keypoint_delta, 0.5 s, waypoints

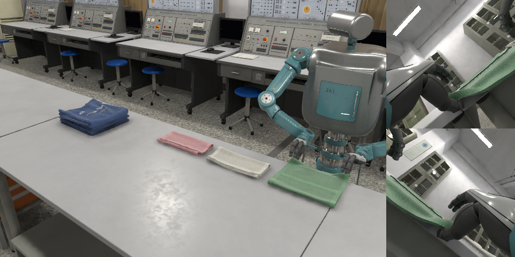R 464 772 1315, -46 55 -70, -31 -84 -46, 62, tips 15 8 124, 21 85 126, 4 85 125. L 640 770 1181, -54 55 -63, 36 83 42, 62, tips 15 -9 124, 21 -85 125, 4 -85 125. Base. Camera 1598, 0 42 91, 100 0 0

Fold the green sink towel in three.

R498490497500499502502508504t500500500i500500500m500500500 L498491497504506506499501500t500500500i500500500m500499500 B500500500
